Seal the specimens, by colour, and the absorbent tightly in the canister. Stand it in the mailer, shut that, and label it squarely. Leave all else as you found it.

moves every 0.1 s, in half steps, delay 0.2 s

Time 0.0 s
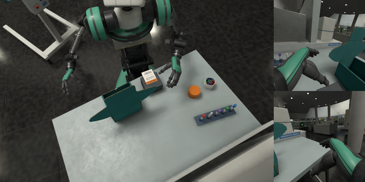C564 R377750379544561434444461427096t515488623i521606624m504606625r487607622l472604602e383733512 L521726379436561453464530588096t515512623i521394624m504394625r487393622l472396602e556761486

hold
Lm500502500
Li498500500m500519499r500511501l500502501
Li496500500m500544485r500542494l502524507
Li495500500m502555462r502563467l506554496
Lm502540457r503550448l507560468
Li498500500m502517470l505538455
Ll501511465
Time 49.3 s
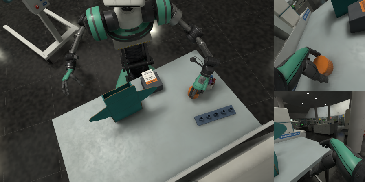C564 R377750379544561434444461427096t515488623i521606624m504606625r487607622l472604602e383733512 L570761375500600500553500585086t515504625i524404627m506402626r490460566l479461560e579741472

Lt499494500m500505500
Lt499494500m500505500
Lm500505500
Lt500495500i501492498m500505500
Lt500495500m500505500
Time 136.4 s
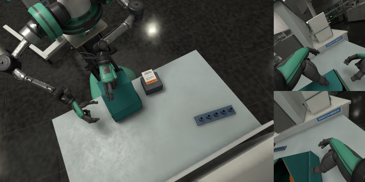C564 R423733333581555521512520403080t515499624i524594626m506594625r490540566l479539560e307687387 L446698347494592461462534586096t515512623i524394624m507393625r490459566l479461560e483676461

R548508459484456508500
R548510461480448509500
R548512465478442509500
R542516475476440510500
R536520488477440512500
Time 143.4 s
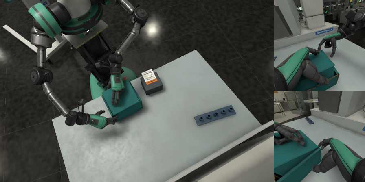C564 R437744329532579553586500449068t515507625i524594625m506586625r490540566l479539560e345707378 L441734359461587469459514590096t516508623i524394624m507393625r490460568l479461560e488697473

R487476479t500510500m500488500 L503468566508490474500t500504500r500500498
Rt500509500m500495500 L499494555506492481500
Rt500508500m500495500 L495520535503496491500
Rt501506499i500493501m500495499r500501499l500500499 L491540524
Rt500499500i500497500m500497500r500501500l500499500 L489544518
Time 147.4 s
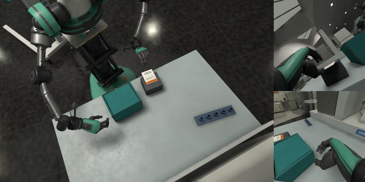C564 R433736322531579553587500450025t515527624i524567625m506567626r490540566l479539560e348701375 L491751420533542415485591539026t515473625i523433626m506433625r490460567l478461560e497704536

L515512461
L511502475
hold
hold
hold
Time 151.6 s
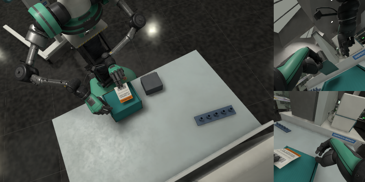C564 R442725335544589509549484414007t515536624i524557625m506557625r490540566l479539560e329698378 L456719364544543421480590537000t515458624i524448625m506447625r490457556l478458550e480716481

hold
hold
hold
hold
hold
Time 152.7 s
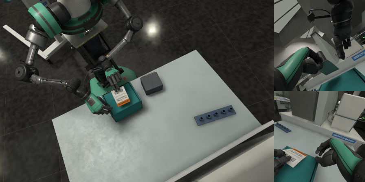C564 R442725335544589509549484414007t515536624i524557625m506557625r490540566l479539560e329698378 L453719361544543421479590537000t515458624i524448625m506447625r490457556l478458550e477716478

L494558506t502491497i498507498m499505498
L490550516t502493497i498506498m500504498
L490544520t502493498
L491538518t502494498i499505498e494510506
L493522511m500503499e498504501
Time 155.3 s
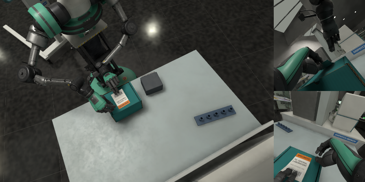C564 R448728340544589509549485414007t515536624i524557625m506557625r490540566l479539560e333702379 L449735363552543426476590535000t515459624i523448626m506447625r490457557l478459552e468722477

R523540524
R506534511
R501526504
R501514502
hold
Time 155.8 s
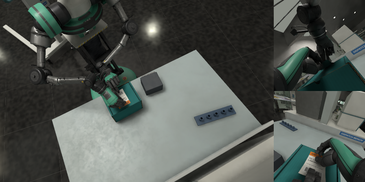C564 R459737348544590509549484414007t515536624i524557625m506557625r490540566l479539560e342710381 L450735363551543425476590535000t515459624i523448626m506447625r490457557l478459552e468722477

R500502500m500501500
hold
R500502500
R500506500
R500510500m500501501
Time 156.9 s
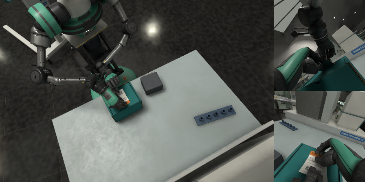C564 R459739348544589508549484414006t515536624i524557625m506557624r490540566l479539560e342710381 L449734363551543425476591535000t515459624i523448626m506447625r490457557l478459552e468722477

Lt500501500i500499500m500499500
Lt500501500
Rm500503502 Lt500502500i500498500m500498500
Lt500503500i500497500m500497500
Lt500507500i500492500m500494500r500501501l500500501
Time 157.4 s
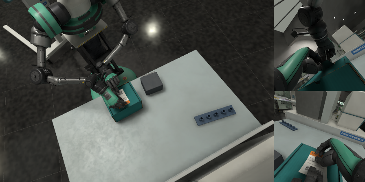C564 R459739348544589508549484414006t515536624i524557625m506557625r490540566l479539560e342710381 L449734364551543425476591535000t515461624i524447626m506446625r490457557l478459552e468722477

Lt500508500r500502504l501502503
Rm501504503 Lt500507499m500496500r500500504l501503503
Lt500505499r500500504l501502503
Lr500499503
Rm500505503 Lt500501500r500500502l500500502
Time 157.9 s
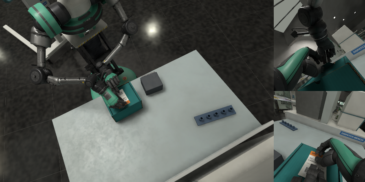C564 R459739348544589508549484414006t515536624i524557625m507557625r490540566l479539560e342710381 L449734363551543425476591535016t515470624i524439626m506439625r490458561l479461555e468722477

Rt499500501 Lr500500502
Lt500498500l500500502
Rt499500500
Rt500499500m500505503 L497500503t500497500r500501501
Rt500499499 L496500506l500499501
Rm500506502 L496500508t500497500r500501501
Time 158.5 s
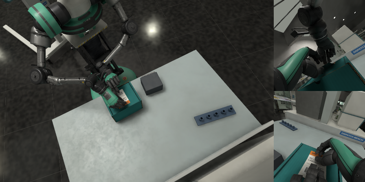C564 R459739348544589508549484414006t515536625i524557625m506557625r490540566l479539560e342710381 L449734363551542425476591535017t515471624i524439626m506439625r490458564l479462558e468722477

Rm500507503 Lr500501501
L496498506t500497500l501500501
hold
L501500502t500499500
Rm500506503 L503502501
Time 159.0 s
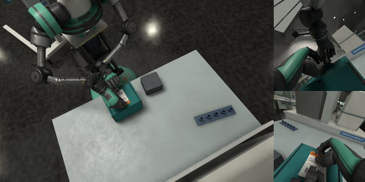C564 R459739348544589508549484414007t515536624i524557625m506557625r490540566l479539560e342710381 L449734365551542425476591535015t515468624i524439626m506439625r490460566l478461559e468722478

hold
L500502500
L500500500
L500500500
L501500502
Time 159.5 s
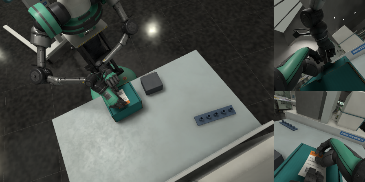C564 R459739348544589508549484414007t515536624i524557625m506558625r490540566l479539560e342710381 L448734365551542425476591535014t515467624i524439626m506439625r490460566l479461560e469722478

L499500503
L495500510
L491500518
L484496528
Rm501507503 L481494532
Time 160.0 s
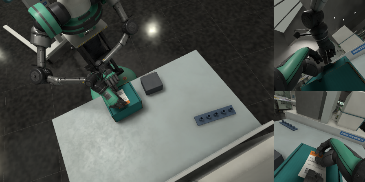C564 R459739348544589508549484414007t515536624i524557625m506558625r490540566l479539560e342710381 L448734367551543425476591535014t515467624i524439626m506439625r490460566l479461560e469723479

L487496523e507500508
Rm501507504
hold
hold
hold
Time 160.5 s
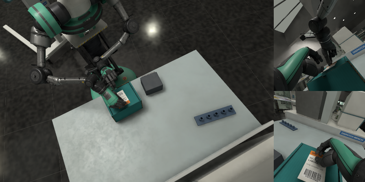C564 R459739348544589508549484414007t515536624i524557625m507558625r490540566l479539560e342710381 L444733373551542425476591535014t515467624i524439626m506439625r490460566l479461560e470724481

hold
Rm500507503
L503502495
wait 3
R502500499m500508504 L536488526
R497490505 L571476555
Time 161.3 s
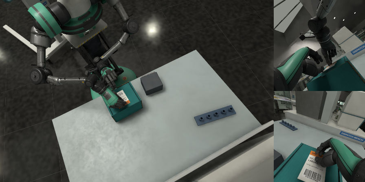C564 R459739348544589508549484414007t515536624i524557625m506558625r490540566l479539560e342710381 L444733372551542425476591535014t515467624i524439626m506439625r490460566l479461560e470724481

R483488533e475490500 L590470569e583478578
R469492561m500499499 L583470565e573472573
R470508550m500494497 L550480543
R486518521m500494497 L518492517
R496516501m500496498
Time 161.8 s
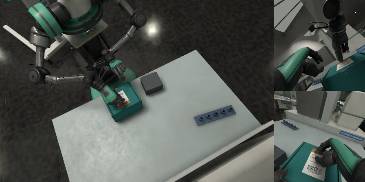C564 R456738354544590508549484414010t515536624i524557625m506565629r490540566l479539560e338709382 L460728385551543425476590535014t515467624i524439626m506439625r490460566l479461560e484720495

R501506497
R499496498
R499484503m500499500
R490484516
R482494529
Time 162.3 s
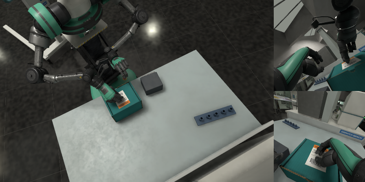C564 R454739357544590508549484414007t515536624i524557625m507558625r490540566l479539560e336710382 L462727387551543425476590535014t515467624i524439626m506439625r490460566l479461560e486719498

R485512524
R495518510
R501516502
hold
hold
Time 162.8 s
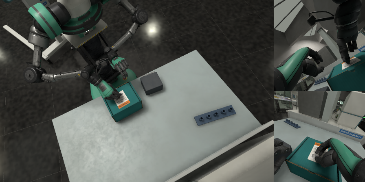C564 R451739362544590509549484414007t515536624i524557625m507558625r490540566l479539560e333710383 L462727387551542425476591535014t515467624i524439626m506439625r490460566l479461560e486719497

hold
Rt501505499i499497499m499498500r500500499l500500499
Rt501510497i499495498m499496498r500500497l501500497
Rt500499501i500501501m500501501r500501500l501500500
Ri501503501r500500501l500500501 L498498501
R498504501m500503502
Ri500501500m500504502
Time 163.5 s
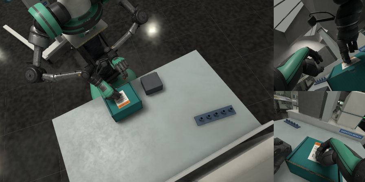C564 R451740361544590508549484414000t516541623i523555624m506555624r490540564l479539558e333710384 L462727387551543425476591535014t515467624i524439626m506439625r490460566l479461560e486719497

Rm500504502
R499490498t500493500i500505500m500509502 L508498504t500506500i500495500m500495500
R497464497t500486500i500511500m500517502 L520494515t500511500i500489500m500489500
R480446485t500483500i500515500m500519500 L529490524t500515500i500486500m500485500
R450446470t500486500i500514500 L533486529
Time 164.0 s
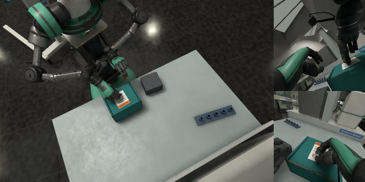C564 R451739362544590509549484414009t515535625i524559625m506559625r490540566l478539559e333709383 L462727387551543425476591535016t515468624i524438626m506438625r490460566l479461560e486719498

R423456458i500509500m500505499 L532486527
R413462453t500497500e416412500 L530486526e523478530
R410464452 L523490520
R412464449 L512496511
R432474461
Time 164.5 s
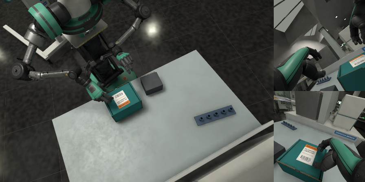C564 R437727354544590508549484414045t515517625i524576625m506577625r490540566l478539559e320696382 L470724394551543425476591535045t515483624i524424626m506423625r490460566l479461560e492715506

R466486480
hold
hold
R500500500
hold
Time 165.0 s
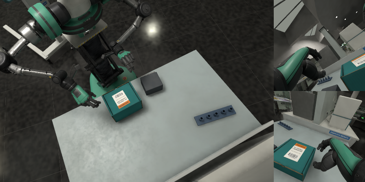C564 R424721346544589508549484414045t515517625i524577625m506577625r490540566l478539559e308678384 L472723395551542425476591535045t515483624i524424626m506423625r490460566l479461560e493714508

hold
hold
hold
hold
hold
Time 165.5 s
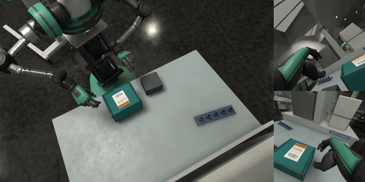C564 R424721346544589508549484414045t515517625i524577625m506577625r490540566l478539559e308678384 L472723395551543425476591535045t515483624i524424626m506423625r490460566l479461560e493714508

hold
hold
hold
hold
hold
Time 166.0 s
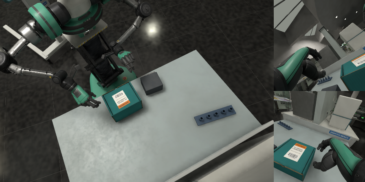C564 R424721346544590508549484414045t515517625i524577625m506577625r490540566l478539559e308678384 L472724395551543425476591535045t515483624i524424626m506423625r490460566l479461560e493714508

done
